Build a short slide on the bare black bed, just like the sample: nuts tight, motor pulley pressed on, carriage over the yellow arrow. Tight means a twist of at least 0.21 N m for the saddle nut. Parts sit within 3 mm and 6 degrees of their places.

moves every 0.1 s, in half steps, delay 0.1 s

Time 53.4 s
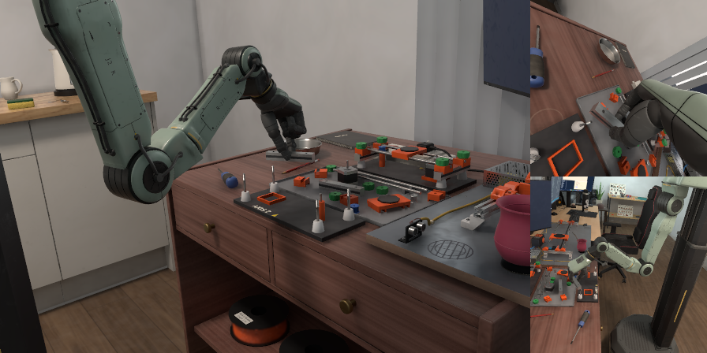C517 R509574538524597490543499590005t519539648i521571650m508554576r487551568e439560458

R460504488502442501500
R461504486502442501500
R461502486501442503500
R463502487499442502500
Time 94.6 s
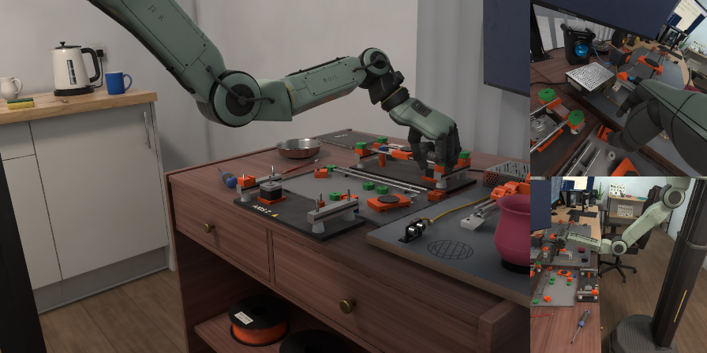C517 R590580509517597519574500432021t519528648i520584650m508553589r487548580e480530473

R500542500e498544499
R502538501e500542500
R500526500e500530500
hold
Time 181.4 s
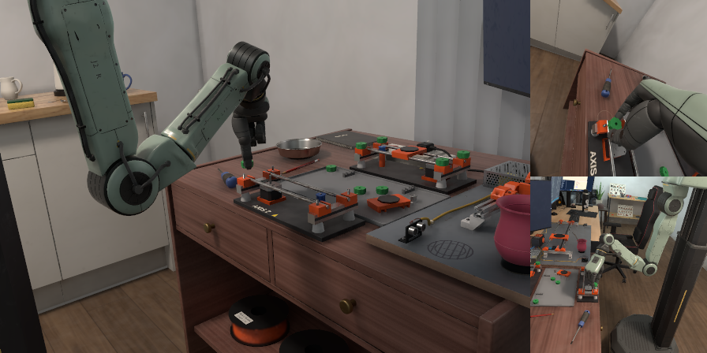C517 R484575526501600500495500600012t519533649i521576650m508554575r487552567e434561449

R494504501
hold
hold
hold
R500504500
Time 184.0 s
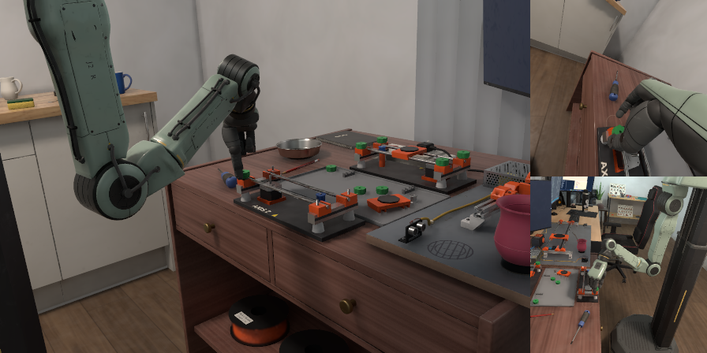C517 R477580528500600500494500600022t518526649i520583650m508551584r487548576e428561445

R569500494t500501500m500500503r500500502
R554502527m500500503
R513502545
R460498534t499500500
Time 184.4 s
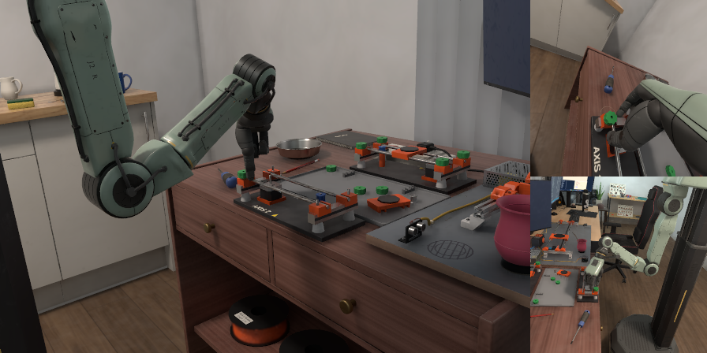C517 R487581526499600500494500600020t520529649i520585650m508552589r487548579e433561448

R429498505
R444498472t505504500
R484500456t507509499
R538502468t502503500
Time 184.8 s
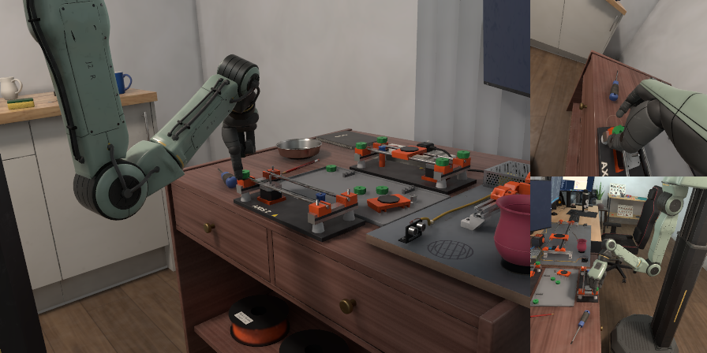C517 R477580527500600500494500600022t518526649i520584650m508552589r487548580e428561445

R570502497
R554500527t499499500
R511500544
R459498532
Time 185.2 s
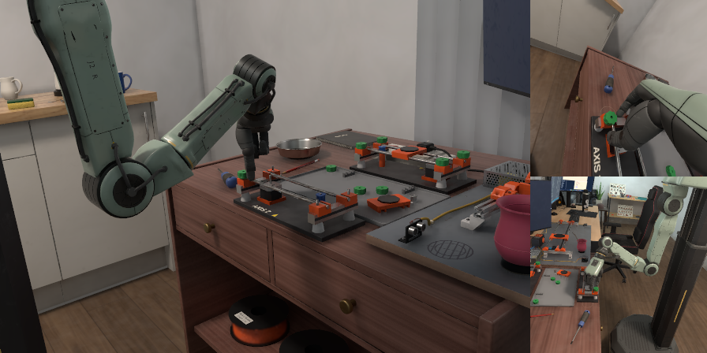C517 R487581526499600500494500600020t520529649i520584650m508552589r487548580e433561448

R429498505
R446500473t505504500
R487500455t507509500
R538500468t502503500
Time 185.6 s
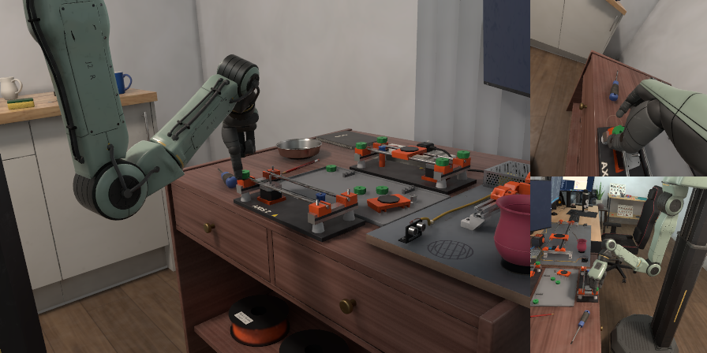C517 R477580528500600500494500600023t518526649i520584650m508552589r487548580e428561445

R568500495t500501500
R553502529
R513500545i500496499
R461498532i500499500
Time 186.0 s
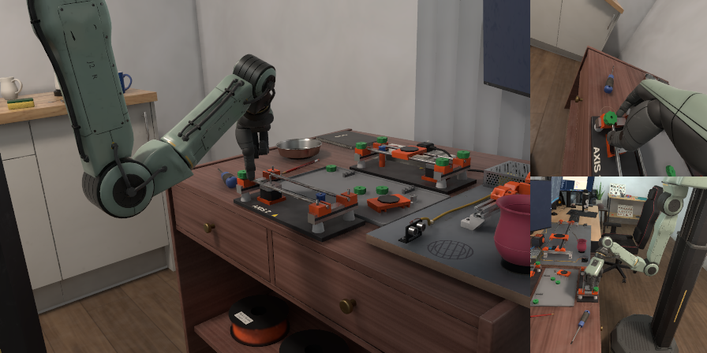C517 R487581526499600500494500600020t520529649i520584650m508552589r487548580e433561448

R429498505
R444500472t505503500
R484500456t508509499
R536500469t502503500
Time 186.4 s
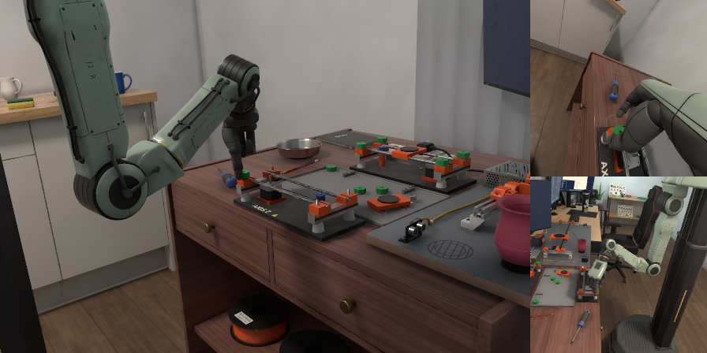C517 R477580527500600500494500600023t518526649i520584650m508552589r487548580e428561445

R568502495t500501500
R554502527
R513500545i500496499
R460498534
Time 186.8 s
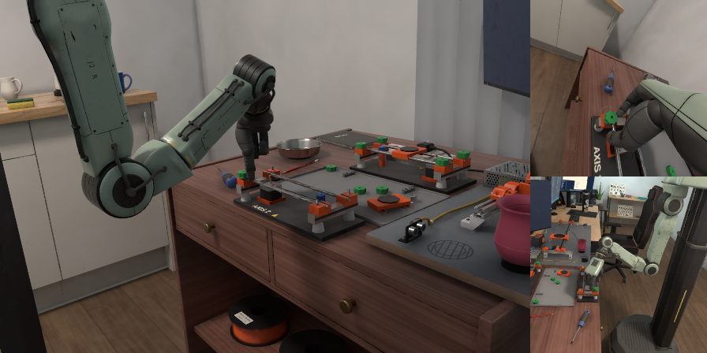C517 R486581526499600500494500600020t520529649i520584650m508552589r487548580e433561448

R429498505
R444500472
R484500456t508509499
R538500468t502503499
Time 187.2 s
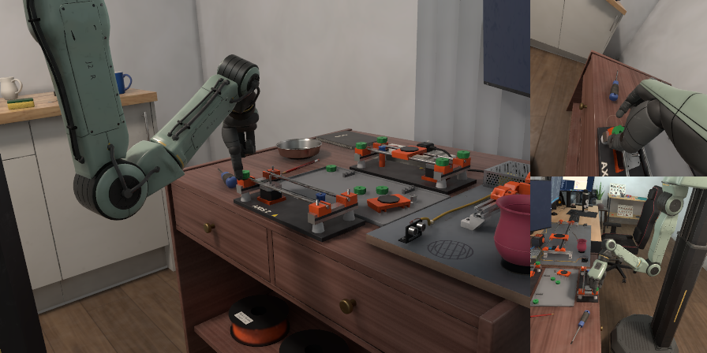C517 R477581528500600500494500600022t518526649i520583650m508552589r487548580e428561445

R569502494
R554502527t499499500
R512500547
R460498534
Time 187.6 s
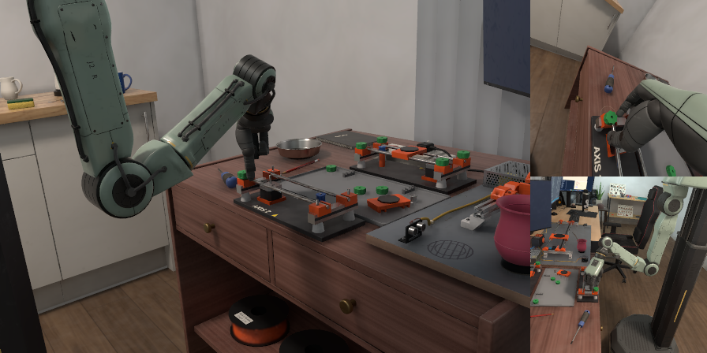C517 R487581526499600500494500600020t520529648i520584650m508552589r487548580e433561448

R430498503
R444500472
R484500456t508509500
R537500467t502503500
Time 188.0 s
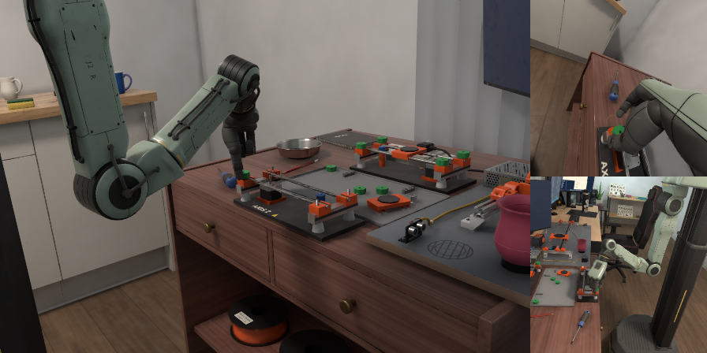C517 R477581528500600500494500600023t518526649i520584650m508552589r487548580e428561445

R568502495
R554502527
R513500545
R460498534
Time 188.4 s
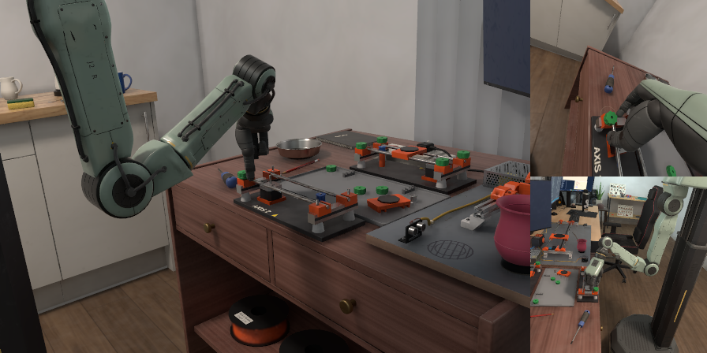C517 R486581526499600500494500600020t520529649i520584650m508552589r487548580e433561448

R430498503
R444500472
R484500456t507509499
R538500468t502503500
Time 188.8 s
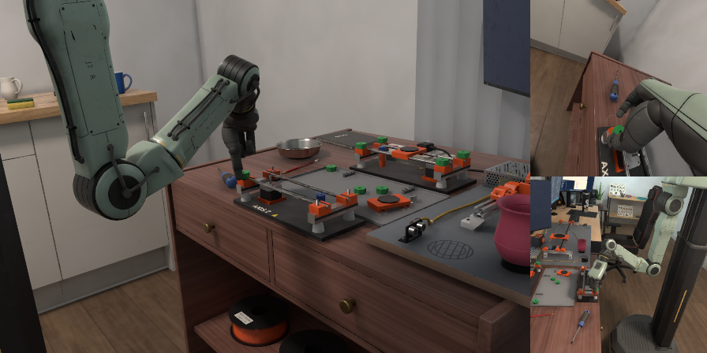C517 R477581527500600500494500600022t519527649i520584650m508552589r487548580e428561445

R570500497t500501500
R554502527t499499500
R513502545t499499500
R460498534
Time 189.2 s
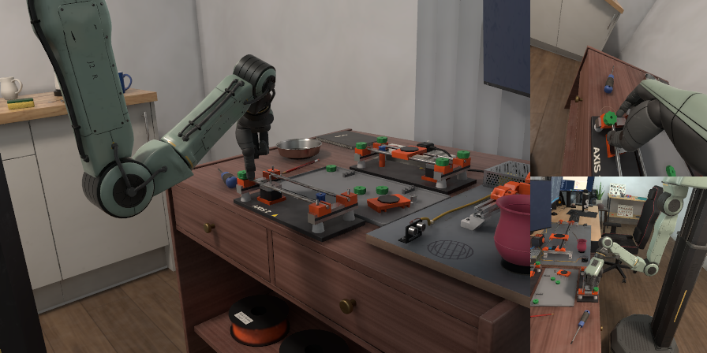C517 R487581526499600500494500600020t520529649i520584650m508552589r487548580e433561448

R429498505
R444500472
R485500454t508510500
R537500467t502504500
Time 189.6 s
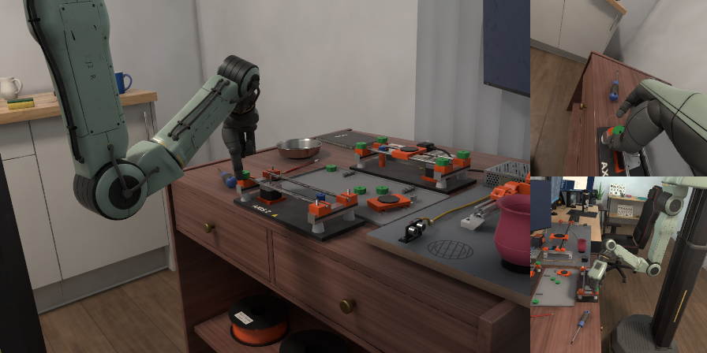C517 R477581528500600500494500600023t518526649i520584650m508552589r487548580e428561445

R568500495t500501500
R554500527
R513500545
R461500532
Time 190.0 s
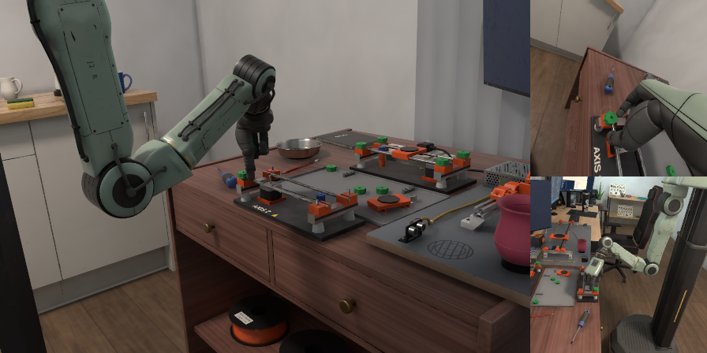C517 R486581526499600500494500600020t520529649i520584650m508552589r487548580e433561448

R430500503
R444500472
R484500456t508509499
R537500467t502503500
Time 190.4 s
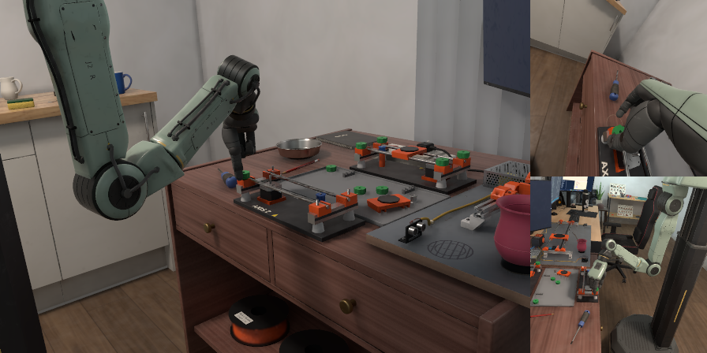C517 R477581527500600500494500600022t518526649i520584650m508552589r487548580e428561445

R569500494
R554500513t499499500
R521500519
R500500514i500499500
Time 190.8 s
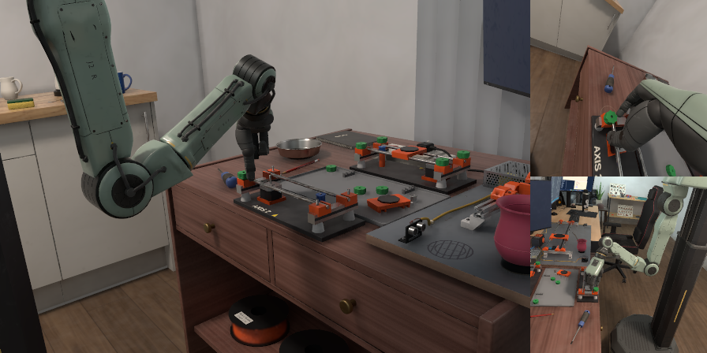C517 R487581525499600500494500600020t520529649i520584650m508552589r487548580e432561448

hold
hold
hold
hold
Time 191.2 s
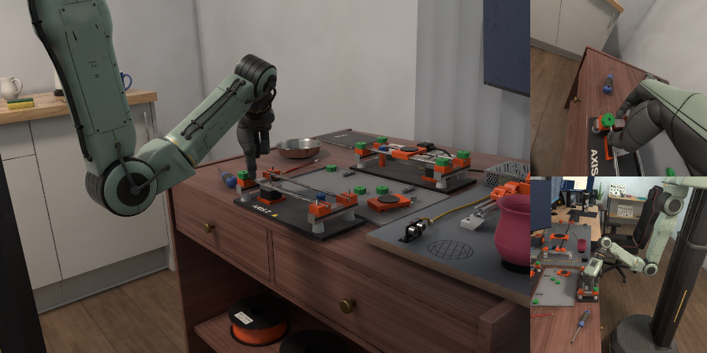C517 R487581527500600500494500600020t520528648i520584650m508552589r487548580e433561448

hold
R499500516
R493500529
R460500519
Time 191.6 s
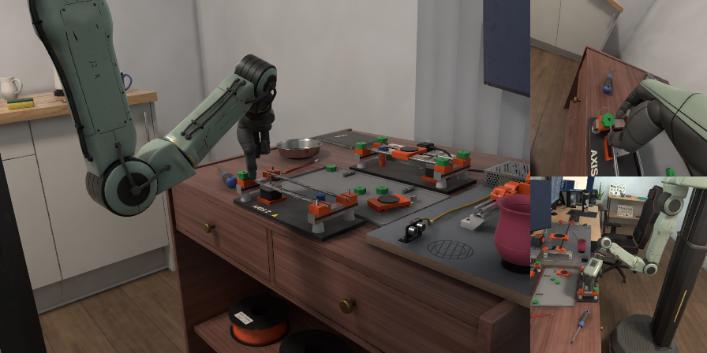C517 R487581528500600500494500600020t520528648i520584650m508552589r487548580e433561449

R433500498
R445500470t506504500
R483500454t508510500
R537500467t503504500
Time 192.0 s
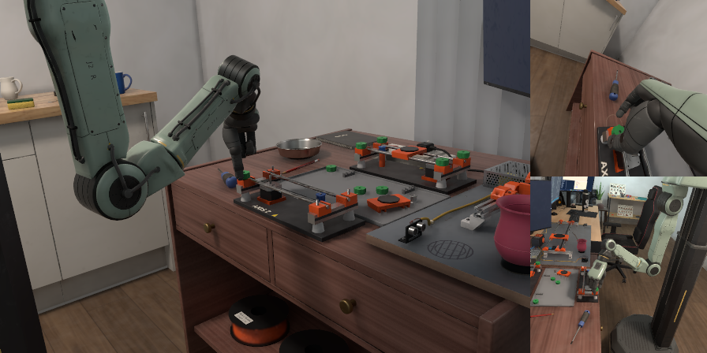C517 R477581528500600500494500600023t518526649i520584650m508552589r487548580e428561445

R571502495t500501500
R556502528t499499500
R512500547
R459498532
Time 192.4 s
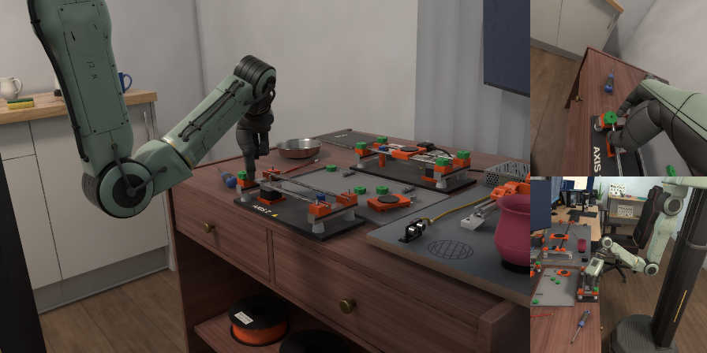C517 R487581526499600500494500600020t520529649i520584650m508552589r487548580e433561448

R430498503
R444500472
R484500456t508509500
R538500468t502503500
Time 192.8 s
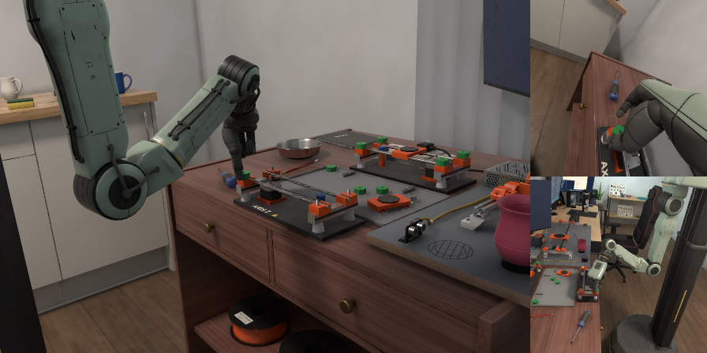C517 R477581528500600500494500600023t518526649i520584650m508552589r487548580e428561445

R568502495
R554502527
R513500545
R460498534
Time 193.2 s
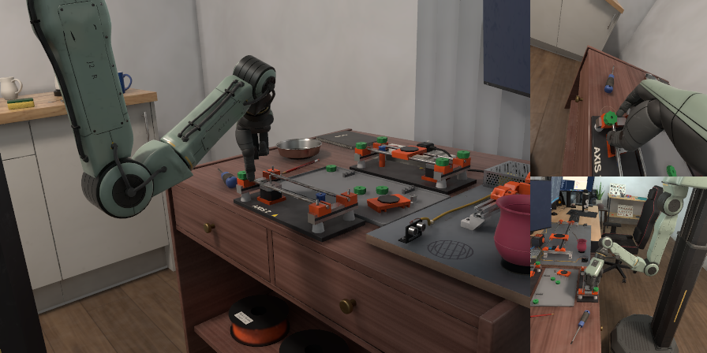C517 R487581526499600500494500600020t520529649i520584650m508552589r487548580e433561448

R429498505
R444500472
R484500456t508509499
R537500467t502503499
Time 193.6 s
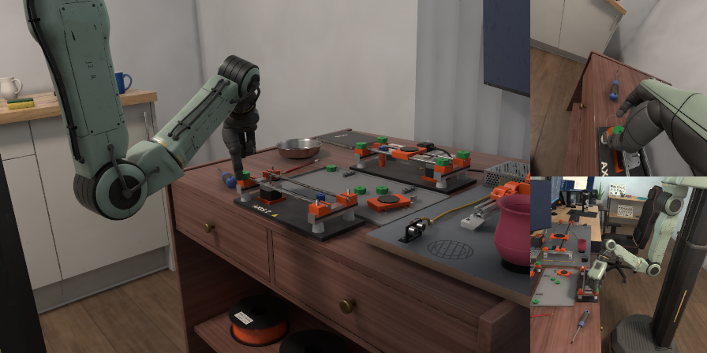C517 R477581528500600500494500600022t518526649i520584650m508552589r487548580e428561445

R569502494t500501500
R554502527
R512500547t499499500
R459498532
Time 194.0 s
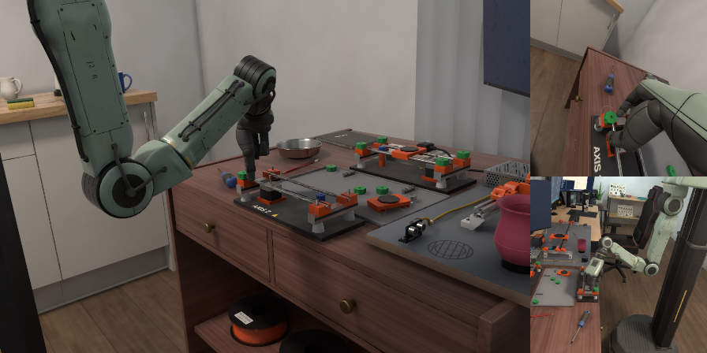C517 R487581526499600500494500600020t520529649i520584650m508552589r487548580e433561448

R429498505
R444500472t505504500
R484500456t508510500
R537500467t502504500
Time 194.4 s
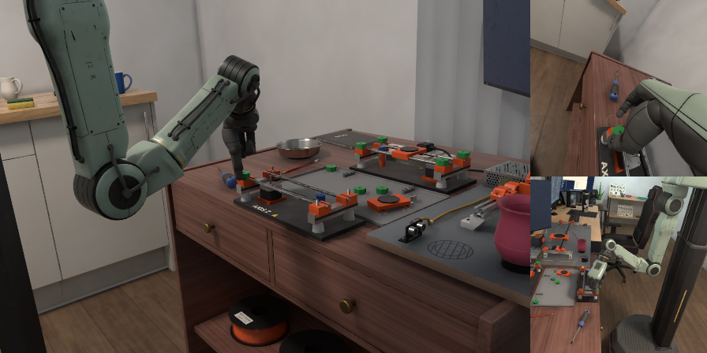C517 R477581528500600500494500600023t518526649i520584650m508552589r487548580e428561445

R569502494t500501500
R554502527t499499500
R512500547
R460498534
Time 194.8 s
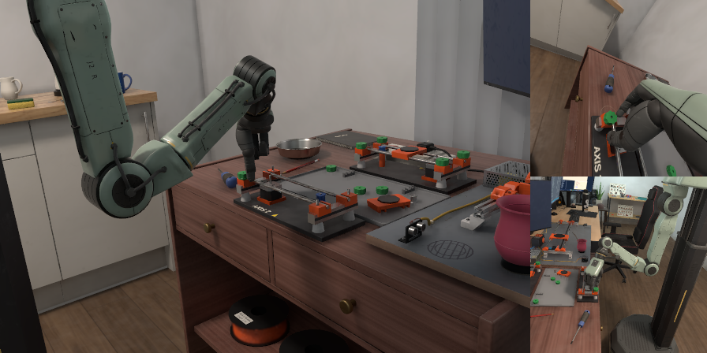C517 R487581526499600500494500600020t520529649i520584650m508552589r487548580e433561448

R430498503
R444500472
R484500456t508509500
R537500467t502503500
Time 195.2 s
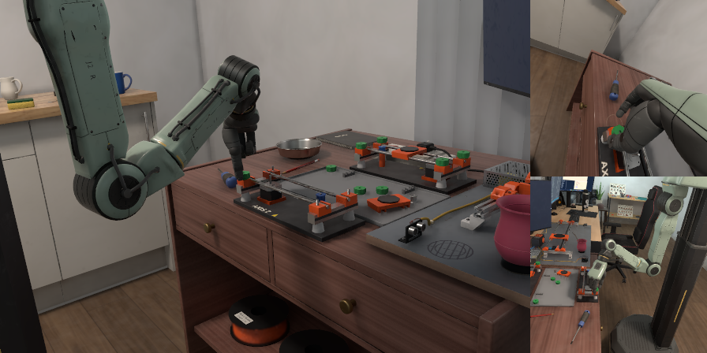C517 R477581528500600500494500600023t518526649i520584650m508552589r487548580e428561445

R568502495t500501500
R553502529
R513500545
R461498532
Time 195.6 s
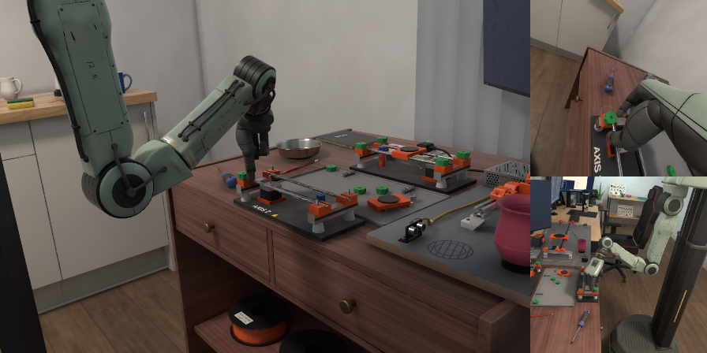C517 R487581526499600500494500600020t520529649i520584650m508552589r487548580e433561448

R429498505
R443500471
R483500454t509509499
R537500470t503503500
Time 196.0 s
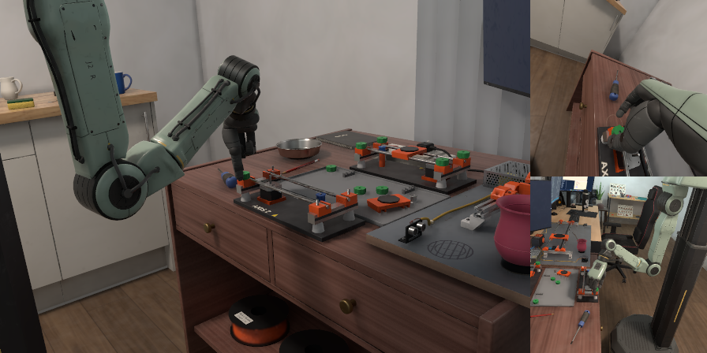C517 R477581527500600500494500600023t518526649i520584650m508552589r487548580e428561445

R568502495t500501500
R549502524t499499500
R507500539
R464498529
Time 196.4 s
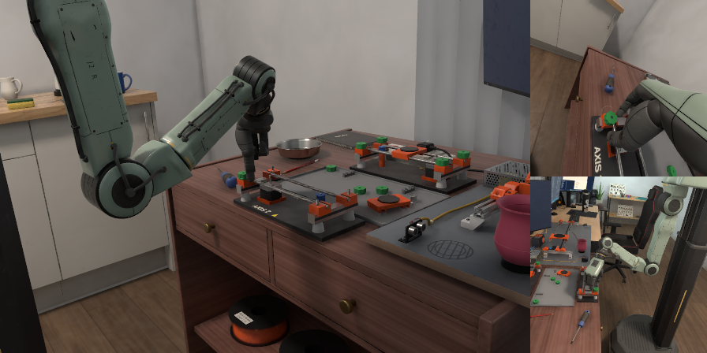C517 R486581526499600500494500600020t520529649i520584650m508552589r487548580e432561448

R442498504
R455500477t503504500
R490500462t505507500
R531500472t501503500
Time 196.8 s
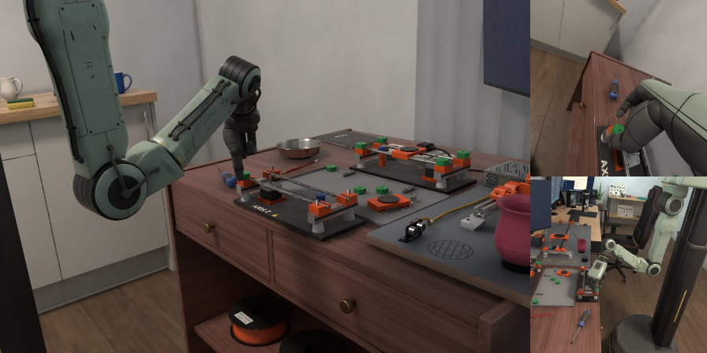C517 R478581527500600500494500600022t519527649i520584650m508552589r487548580e428561445

R555500497t500501500
R543502522t499499500
R510502538
R469498528
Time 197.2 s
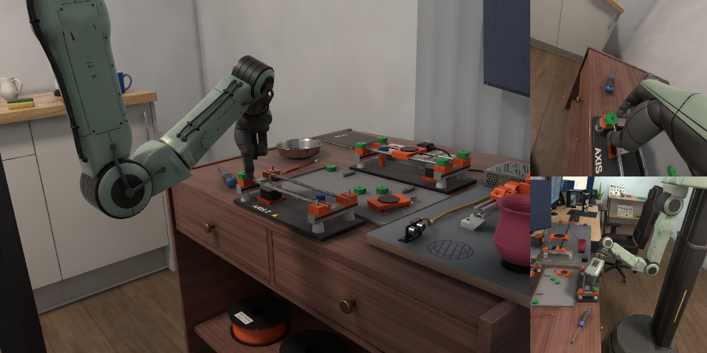C517 R486581526500600500494500600020t520529649i520584650m508552589r487548580e432561448

R445498503
R455500477t504503500
R487500462t506507500
R531500472t502503500
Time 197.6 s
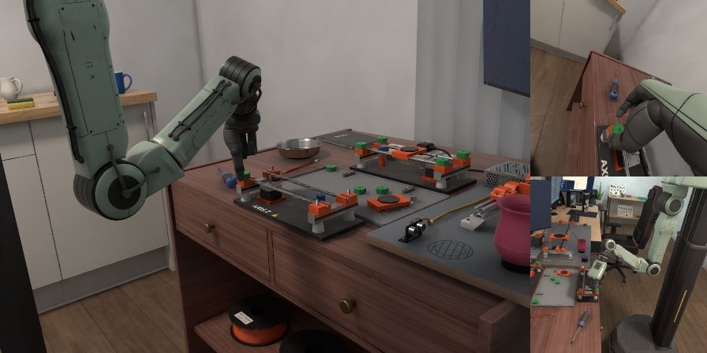C517 R478581527500600500494500600022t518526649i520584650m508552589r487548580e428561445

R557500495t500501500
R543500522
R510500538
R469500528
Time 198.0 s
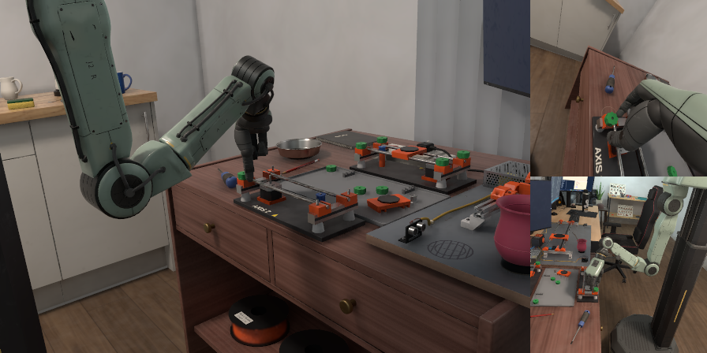C517 R486581526500600500494500600020t520529649i520584650m508552589r487548580e432561448

R445498503
R454500476
R485500461t507506499
R530500474
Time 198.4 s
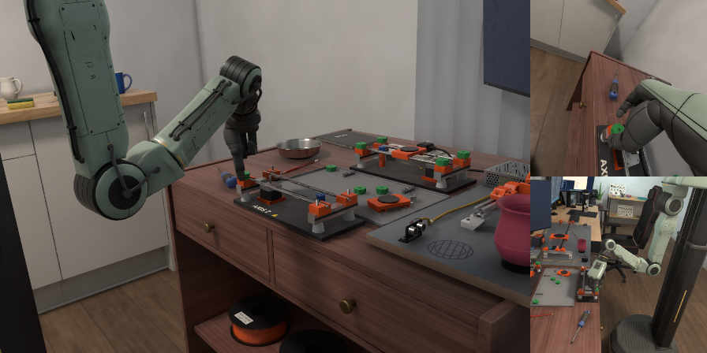C517 R478581527500600500494500600022t518527649i520584650m508552590r487548580e428561445

R557500495t501500500
R545502511t499499501
R516502518t499499500
R498498513
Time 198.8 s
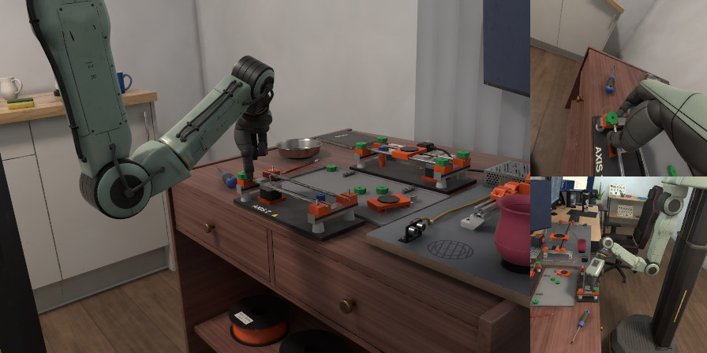C517 R486581525500600500494500600021t520528649i520584650m508552589r487548580e431561447

hold
hold
hold
hold
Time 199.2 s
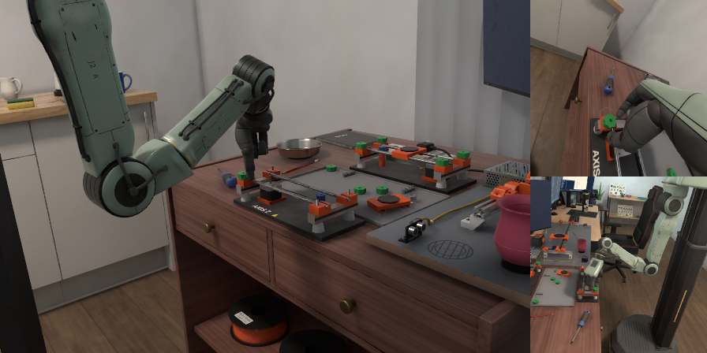C517 R485581527500600500494500600020t520528648i520584650m508552589r487548580e432561448

R500500500
R500500507
R500500517
R483500518
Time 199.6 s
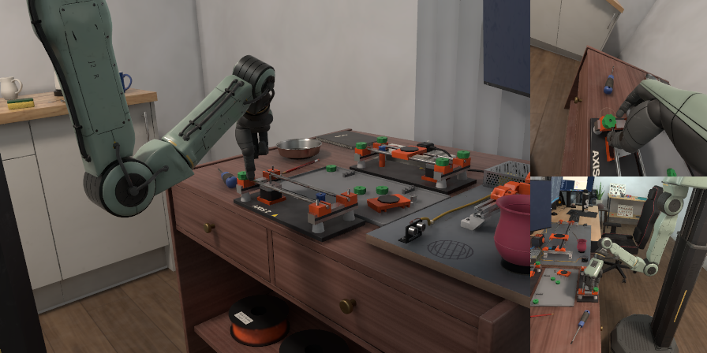C517 R486581527500600500494500600020t520528648i520584650m508552589r487548580e432561448

R454500507
R449500487
R468500466t507506500
R509500465t504505500
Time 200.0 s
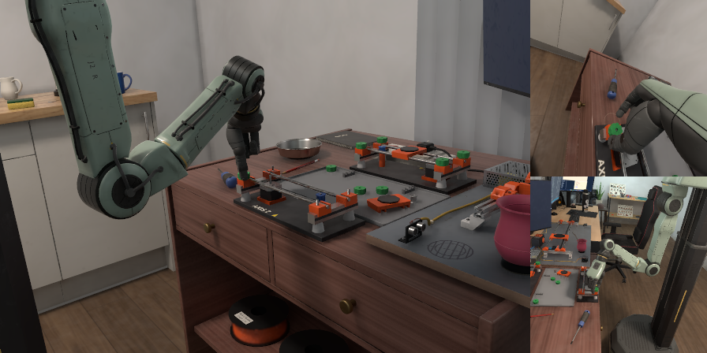C517 R479581528500600500494500600024t517525649i520584650m508552589r487548580e429561446

R548500482t501501500
R553500511
R530500535
R489500534t499500500
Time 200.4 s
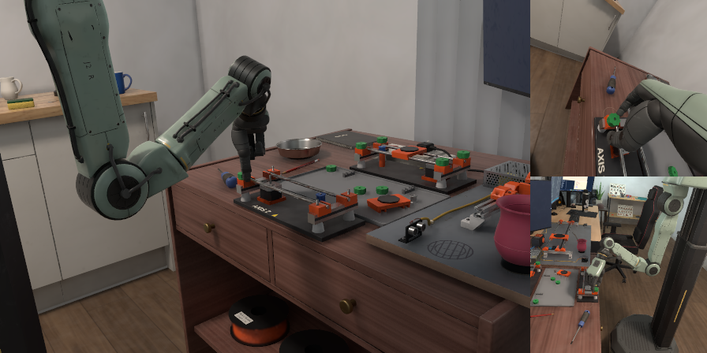C517 R485581525500600500494500600021t520529648i520585650m508552590r487548580e431561447

R451500515
R446498490
R469498467t507505500
R511500466t504504500
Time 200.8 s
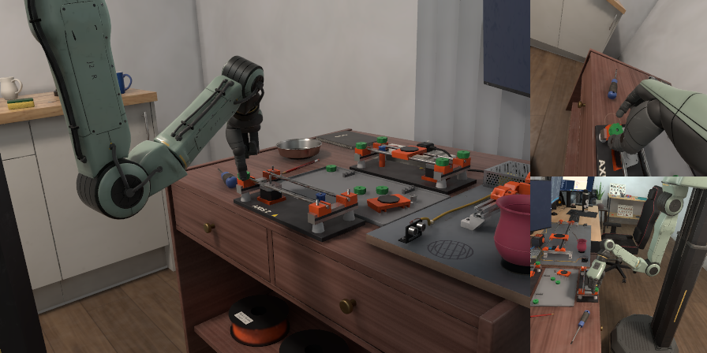C517 R479581528500600500494500600023t517525649i520584650m508552589r487548580e429561446

R548502482t501501500
R553502504
R530500516
R508498517
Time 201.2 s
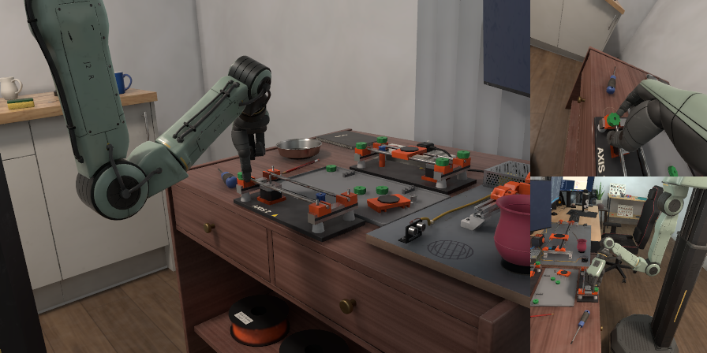C517 R485581525500600500494500600021t520529649i520585650m508552590r487548580e431561447

hold
R498500503
hold
hold
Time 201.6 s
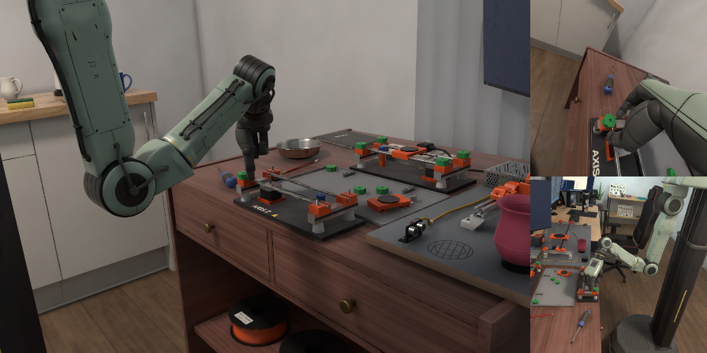C517 R486581527500600500494500600020t520529649i520584650m508552589r487548580e432561448

R491500499503510499500t499501500i500499500
R482500498503518499500t500505499i501495499m500500498r500500499
R481500497503520499500t499500500i500499500m499500500r500501500
R485498497503518499500t500504499i500496499m499500499r500500499
